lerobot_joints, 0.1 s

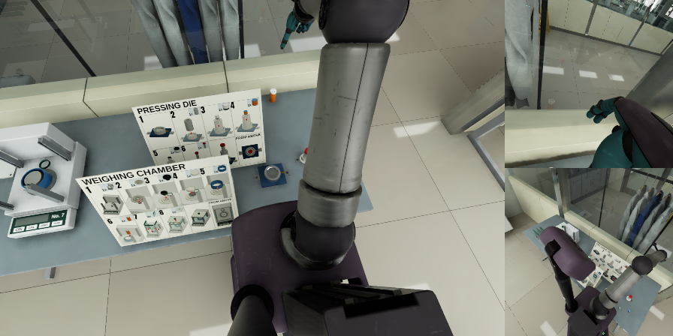R joints 10 39 -1 76 3 25 23, 726 -95 323, 14 24 -96, 87 -50 0, 86, tips 15 -4 124, 24 97 125, 6 98 125, -10 40 66, -22 39 60. Torso joints 783. Base. Camera 3 144 846, 42 -7 -91, -16 -99 0
{"j1.pos": 10.3, "j2.pos": 39.4, "j3.pos": -0.7, "j4.pos": 75.9, "j5.pos": 2.5, "j6.pos": 24.7, "j7.pos": 22.6, "grip.pos": 90, "thumb_x.pos": 15.5, "thumb_y.pos": -3.7, "thumb_z.pos": 124.4, "index_x.pos": 23.5, "index_y.pos": 97.4, "index_z.pos": 125.2, "middle_x.pos": 6.0, "middle_y.pos": 97.6, "middle_z.pos": 125.4, "ring_x.pos": -10.0, "ring_y.pos": 40.0, "ring_z.pos": 66.1, "little_x.pos": -21.6, "little_y.pos": 38.7, "little_z.pos": 59.5, "t1.pos": 782.6, "forward.pos": 0.0, "left.pos": 0.0, "turn_left.pos": 0.0}

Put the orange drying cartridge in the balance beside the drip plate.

{"j1.pos": 10.1, "j2.pos": 40.1, "j3.pos": -0.8, "j4.pos": 76.3, "j5.pos": 2.5, "j6.pos": 23.6, "j7.pos": 22.8, "grip.pos": 80, "thumb_x.pos": 15.5, "thumb_y.pos": 4.3, "thumb_z.pos": 124.4, "index_x.pos": 23.5, "index_y.pos": 88.3, "index_z.pos": 125.2, "middle_x.pos": 6.0, "middle_y.pos": 89.6, "middle_z.pos": 125.4, "ring_x.pos": -10.0, "ring_y.pos": 40.1, "ring_z.pos": 66.0, "little_x.pos": -21.2, "little_y.pos": 38.8, "little_z.pos": 59.3, "t1.pos": 782.5, "forward.pos": 0.0, "left.pos": 0.1, "turn_left.pos": 0.0}
